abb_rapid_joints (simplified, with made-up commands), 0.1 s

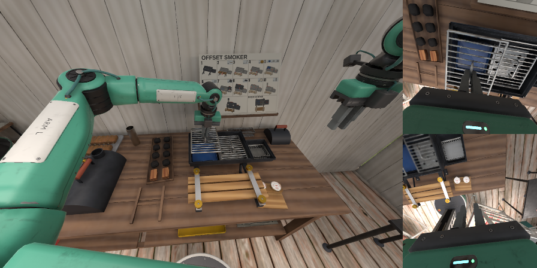R joints 115 64 -86 111 -70 110 -139, 482 -347 443, 0 -1 -100, 17 -98 1, 18. L joints 104 17 -106 85 -77 84 -105, 622 41 247, -1 9 -100, 16 -98 -9, 5. Torso joints 635. Base. Head 6 41. Camera 140 7 674, 75 8 -66, 10 -99 0
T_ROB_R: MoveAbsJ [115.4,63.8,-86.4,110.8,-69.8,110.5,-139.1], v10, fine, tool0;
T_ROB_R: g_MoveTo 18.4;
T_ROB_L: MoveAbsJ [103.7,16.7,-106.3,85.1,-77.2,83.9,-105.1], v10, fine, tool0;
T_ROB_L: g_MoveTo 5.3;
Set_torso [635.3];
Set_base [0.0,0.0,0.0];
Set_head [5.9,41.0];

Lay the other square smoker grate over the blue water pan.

T_ROB_L: MoveAbsJ [102.7,16.6,-106.8,84.7,-78.0,83.1,-105.3], v40, fine, tool0;
T_ROB_L: g_MoveTo 0.0;
Set_base [0.0,0.1,0.0];
Set_head [5.8,41.0];
